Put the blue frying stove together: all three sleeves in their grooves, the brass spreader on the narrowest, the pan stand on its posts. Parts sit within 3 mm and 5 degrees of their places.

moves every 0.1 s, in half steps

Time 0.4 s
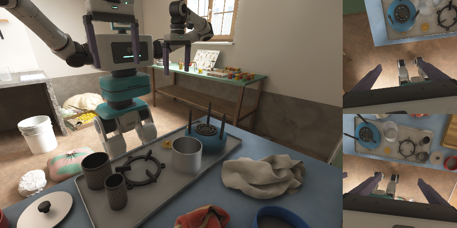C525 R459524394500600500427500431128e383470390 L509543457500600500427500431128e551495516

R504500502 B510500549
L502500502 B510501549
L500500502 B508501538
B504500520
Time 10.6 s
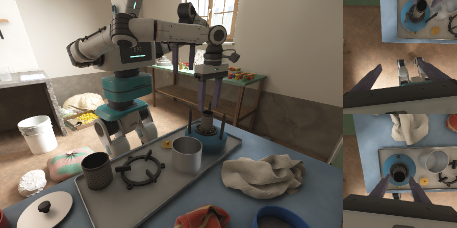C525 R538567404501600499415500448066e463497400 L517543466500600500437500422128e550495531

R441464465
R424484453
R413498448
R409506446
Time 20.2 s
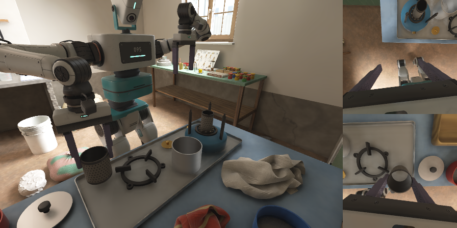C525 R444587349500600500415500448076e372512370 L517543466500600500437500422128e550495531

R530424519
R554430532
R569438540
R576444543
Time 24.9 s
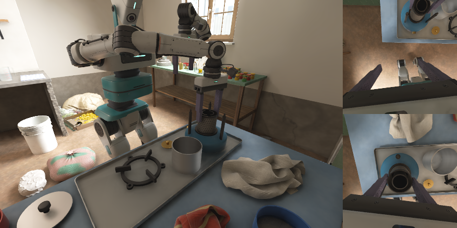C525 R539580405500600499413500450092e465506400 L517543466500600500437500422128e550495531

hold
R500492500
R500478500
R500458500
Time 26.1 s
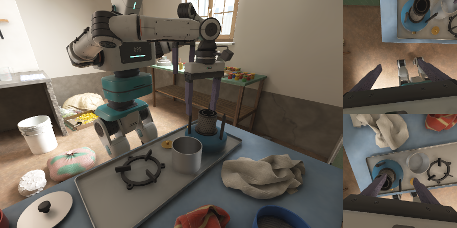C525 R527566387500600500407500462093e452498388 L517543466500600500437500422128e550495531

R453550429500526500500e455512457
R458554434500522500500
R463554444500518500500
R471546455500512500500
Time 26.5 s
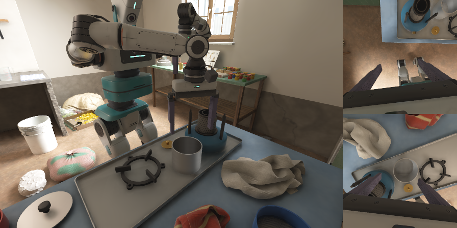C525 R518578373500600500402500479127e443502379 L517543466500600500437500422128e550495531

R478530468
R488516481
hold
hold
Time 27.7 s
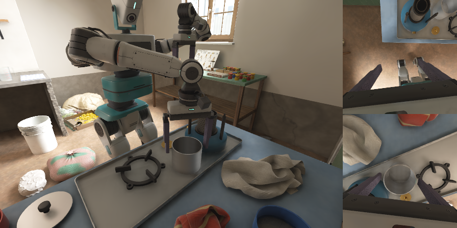C525 R515593368499600500402499481127e442509377 L517543466500600500437500422128e550495531

R500516500500502500460
R500508500500502500460
R500504500500500500460
R500502500500498500460
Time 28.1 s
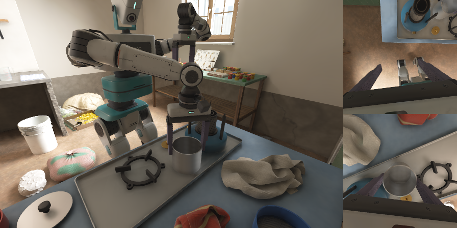C525 R515594368499600500402499481105e442510377 L517543466500600500437500422128e550495531

R500500500500500500490
R500500500500500500490
R500500500500500500490
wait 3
R500482500
R500460500
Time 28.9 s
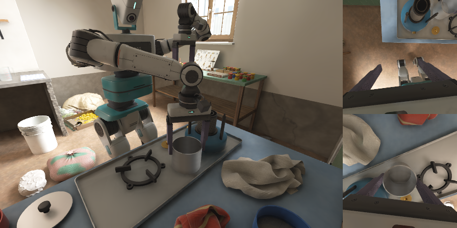C525 R515593368499600500402499481105e442510377 L517543466500600500437500422128e550495531

R502430502
R503408506500502500500
R507396511500510500500e502446516
R512394517500516500500
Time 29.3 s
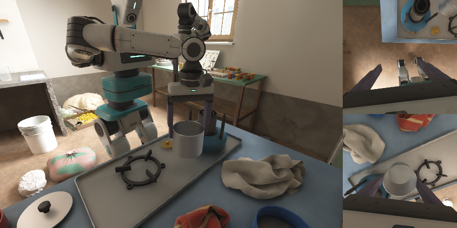C525 R516575370499600500401499485105e442501378 L517543466500600500437500422128e550495531

R519396528500522500500
R527402541500526500500
R537418556498526500500
R546434569500526500500
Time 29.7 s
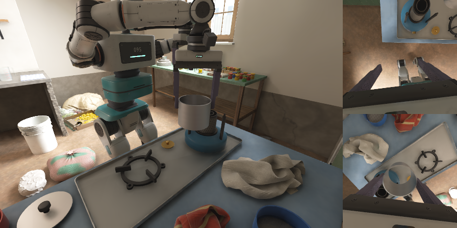C525 R521554378499600500400499503105e447492386 L517543466500600500437500422128e550495531

R552456581500526500500
R556476586500524498500
R556496584500520498500
R551510577500514500500
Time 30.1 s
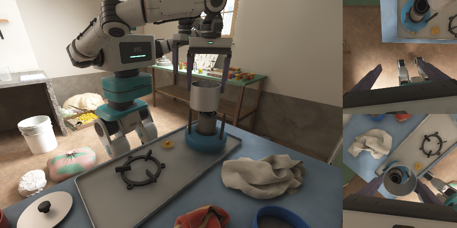C525 R532547394500600500402499520105e459490400 L517543466500600500437500422128e550495531

R537516558500508500500
R524514535
R512506515
R503502506
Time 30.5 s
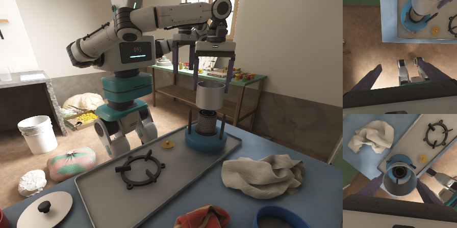C525 R539550405499600500403499525105e466493407 L517543466500600500437500422128e550495531

hold
hold
R500514498
R500534498
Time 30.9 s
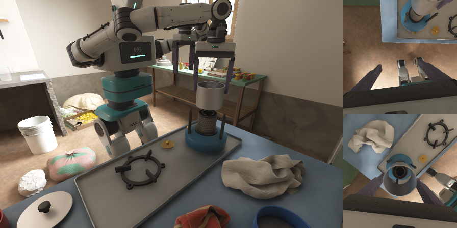C525 R540551406500600500403500525105e465494407 L517543466500600500437500422128e550495531

R498554498
R498568500e496518480
R500576500e498524484
R500572500e500528486
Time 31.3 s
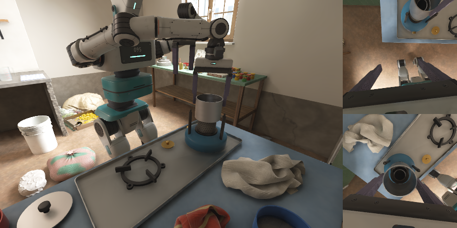C525 R539566405499600500403499525105e465498403 L517543466500600500437500422128e550495531

R500562500e501526490
R500546500
R500530500
R500520500
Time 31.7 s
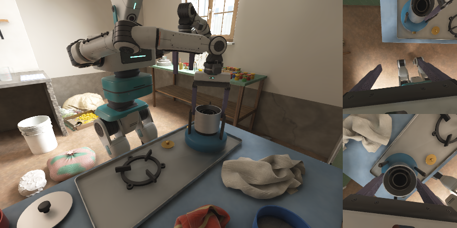C525 R539577405499600500403499525105e465503401 L517543466500600500437500422128e550495531

R500516500
R500514500
hold
hold
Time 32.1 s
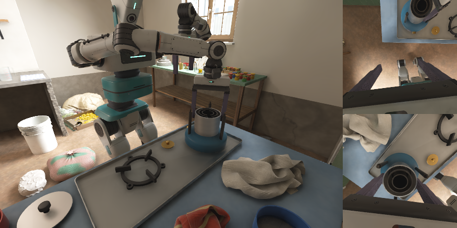C525 R539580405499600500403499525105e465505401 L517543466500600500437500422128e550495531

R500500500
hold
R500502500500498500517
hold
R500502500500500500500
hold
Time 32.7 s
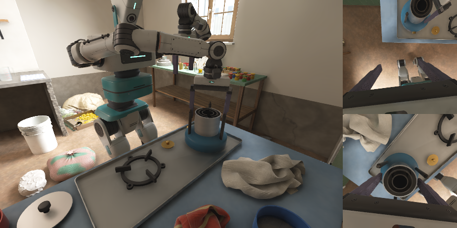C525 R539581405499600500403499524122e465505401 L517543466500600500437500422128e550495531

R500496500
R500482500
R500464500
R500440500
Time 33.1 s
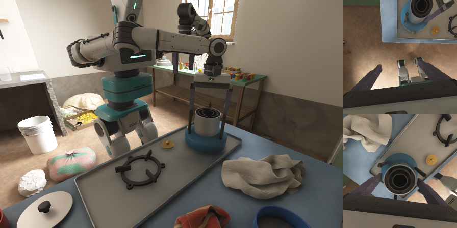C525 R539577405499600500403499524122e465503401 L517543466500600500437500422128e550495531

R498420500
R490416499
R475422495500500500460
R448442486500502500460
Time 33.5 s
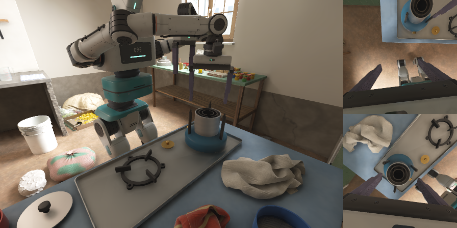C525 R538561405500600500403500524122e462494401 L517543466500600500437500422128e550495531

R421462479500502500460
R407490477500502500460e413460432
R405514477502504502460e414474436
R411540478502504502460
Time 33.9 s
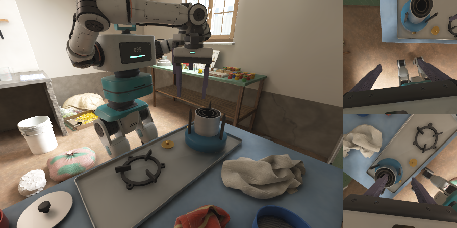C525 R518556400500600500404500526082e444486387 L517543466500600500437500422128e550495531

R419560477500504502460
R429574482500504502463
R444584486500504502500
R459594491500506500500
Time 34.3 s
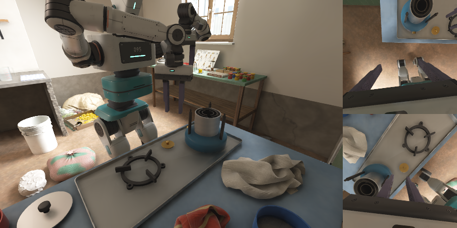C525 R502571396500600500404500529042e431490377 L517543466500600500437500422128e550495531

R471598493e490536481
R481594494e503534490
R490584497500502502500e509534493
R494562499e514528496
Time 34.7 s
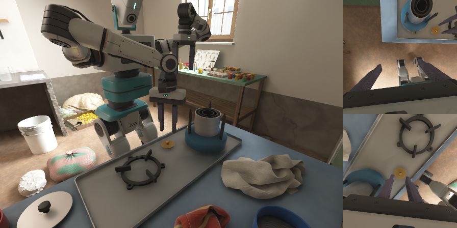C525 R498590395500600500405500531040e431498374 L517543466500600500437500422128e550495531

R498540500
R500520500500500498500
hold
R500500500
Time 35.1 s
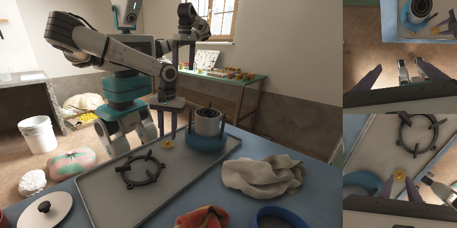C525 R497597395500600500405500532040e432501373 L517543466500600500437500422128e550495531

hold
R500502500
R500510500
R500518500500502502500
R502526500
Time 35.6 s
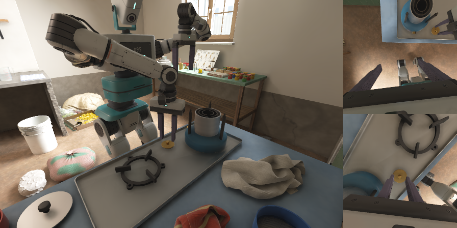C525 R498600395499600500405499533040e433502373 L517543466500600500437500422128e550495531

R502528500
R500524500
R498516498500500500460
R500508498
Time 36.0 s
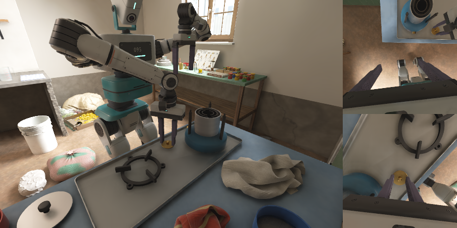C525 R498605395499600500405499533040e434504373 L517543466500600500437500422128e550495531

R500504500
hold
hold
hold
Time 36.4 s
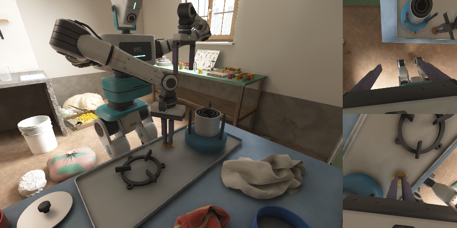C525 R498605395499600500405499533013e434505373 L517543466500600500437500422128e550495531

hold
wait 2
R500484500
R500466500
R500442500
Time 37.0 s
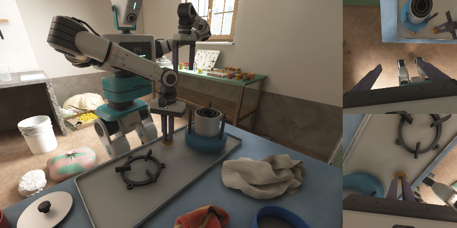C525 R497600395499600500405499533013e433503373 L517543466500600500437500422128e550495531

R500422500
R502408500e483452508
R504402502
R512400503
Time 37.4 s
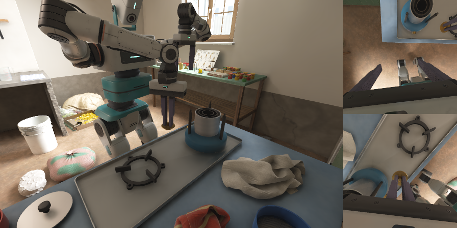C525 R498580395500600500405500533013e429494374 L517543466500600500437500422128e550495531

R519404504500500500500
R535414510
R552424514
R573444518
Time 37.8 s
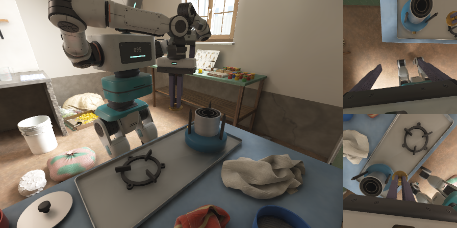C525 R508561397500600500405500533013e433487379 L517543466500600500437500422128e550495531

R587466522500498500500e577494551
R594488525
R595498523
R591508520
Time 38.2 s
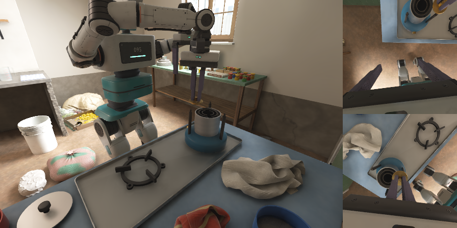C525 R525558402498600501405498532013e452489392 L517543466500600500437500422128e550495531

R581514519
R558516513
R537514506
R518508500
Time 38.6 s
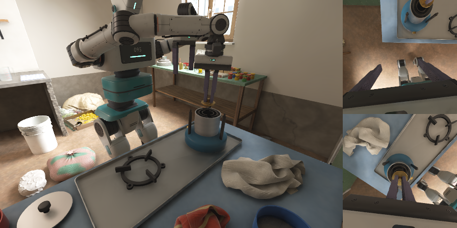C525 R539562405499600501405499532013e464496403 L517543466500600500437500422128e550495531

hold
R500498500500500498500
R500498500
hold
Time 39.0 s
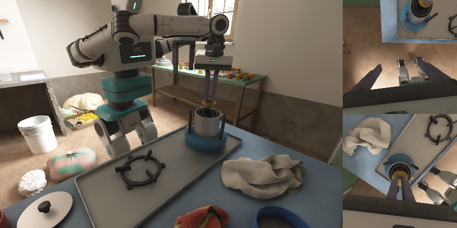C525 R539561405500600500405500532013e464496403 L517543466500600500437500422128e550495531

R500504500
R500514500
R500526498498500502500
R500532498
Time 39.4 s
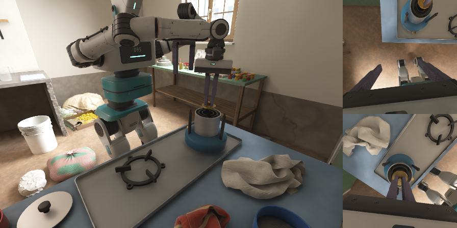C525 R539566405499600500405499532013e465498403 L517543466500600500437500422128e550495531

R500532500
R500526500
R500518500
R500516500
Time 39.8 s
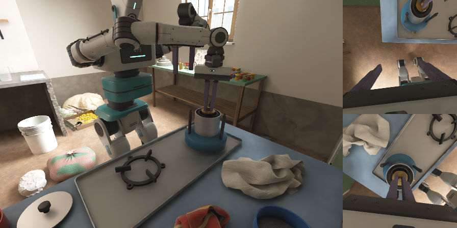C525 R539571405499600500405499532013e465500402 L517543466500600500437500422128e550495531

R498514500
R498508500
R500502500
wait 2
R500502500500500500519
hold
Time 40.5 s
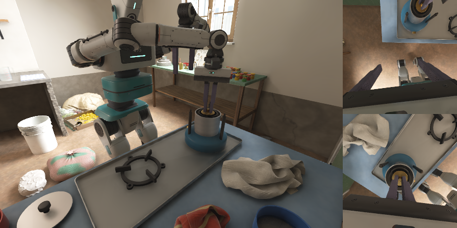C525 R539572405499600500405499532013e465501402 L517543466500600500437500422128e550495531

hold
hold
hold
hold
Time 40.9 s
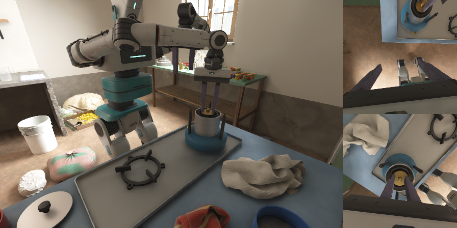C525 R539573405499600500405499531032e465501402 L517543466500600500437500422128e550495531

R500488500
R500470500
R491454495
R476448487
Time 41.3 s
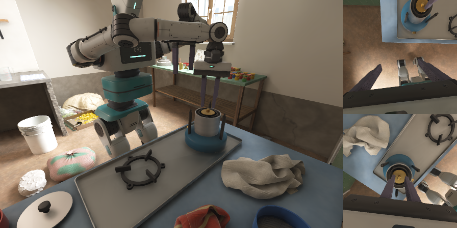C525 R539567405499600500405499531032e464498402 L517543466500600500437500422128e550495531

R452456471500500500504
R427478458e430458436
R412504450
R408524450
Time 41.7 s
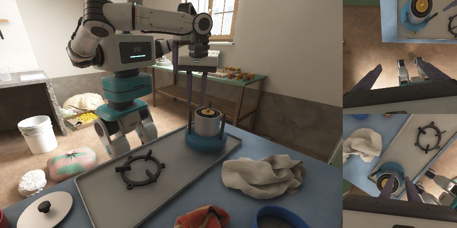C525 R521562395500600499405500532036e450490389 L517543466500600500437500422128e550495531

R410540450
R414550452502498500500
R416558453
R420564455
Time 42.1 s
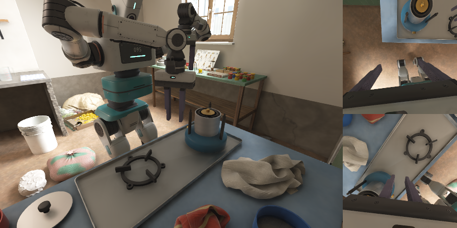C525 R502574385501600500405501531036e431493375 L517543466500600500437500422128e550495531

R425570458e438522467
R429574460e440524473
R431572462e443528476
R433570464
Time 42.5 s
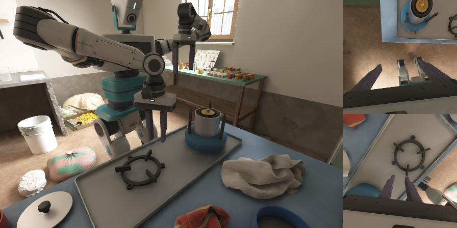C525 R488588377500600500405500531036e417498369 L517543466500600500437500422128e550495531

R442554469
R457534475500498500500
R474518485
hold
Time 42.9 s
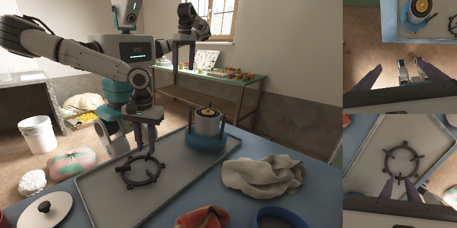C525 R478597371500600500405500530036e408503366 L517543466500600500437500422128e550495531

hold
R500498500
hold
R500506500
R500518500498502500500
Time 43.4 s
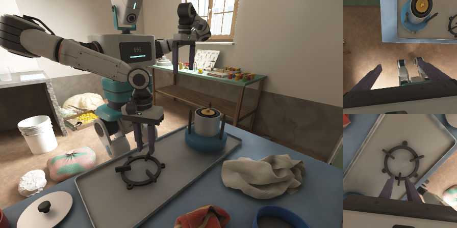C525 R478597371500600500405500530036e408503366 L517543466500600500437500422128e550495531

R500528500e504522496
R500534500500500502500e507528495
R500532500e508520497
R502522500
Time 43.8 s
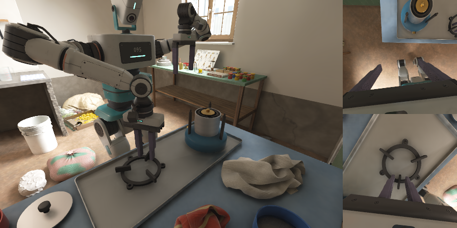C525 R478603371499600500405499531036e410508365 L517543466500600500437500422128e550495531

R500514500500500498464
R500508500
R500504500500500500500
R500500500
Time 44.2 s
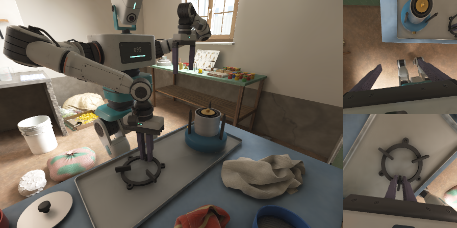C525 R478606371500600500405500531007e410509365 L517543466500600500437500422128e550495531

hold
hold
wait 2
R500482500
R502460502
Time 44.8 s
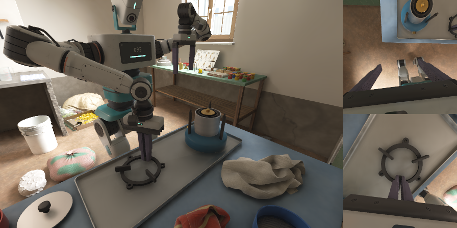C525 R478605371500600500405500530007e409508365 L517543466500600500437500422128e550495531

R513432509
R522412518498496500500
R534406528498486500500
R540410534500476500500
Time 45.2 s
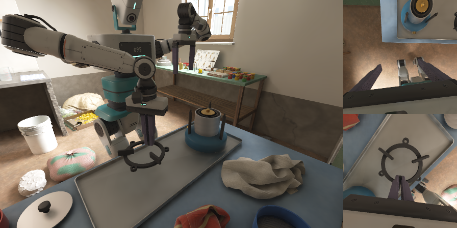C525 R483588375500600500403500526007e411502367 L517543466500600500437500422128e550495531

R542422533500470500500e536464516
R542434531498466500500e538466518
R542440533498464500500e543472519
R544444535500462500500e543478519
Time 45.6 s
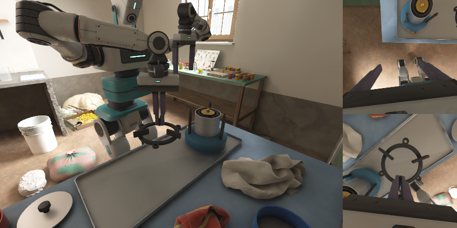C525 R491574382500600500400500504007e419495370 L517543466500600500437500422128e550495531

R547448537500462500500e547482521
R549452541500464500500e549482524
R553456542498464498500e552482528
R555462544498464498500e554486530
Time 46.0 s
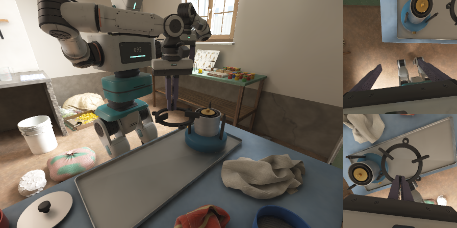C525 R503562391500600500404500472007e430491376 L517543466500600500437500422128e550495531

R556470546498464498500e556490534
R558478548500464498500
R562486549500464500500
R565494553500466500500
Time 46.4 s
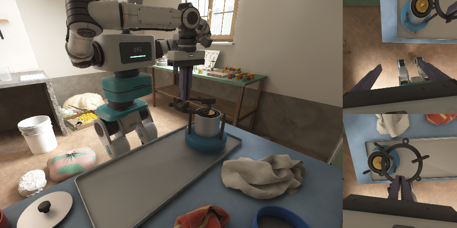C525 R516557402499600500416500446007e444491384 L517543466500600500437500422128e550495531

R567510555498472498500
R567520553498480496500
R551522540500490498500
R531518525
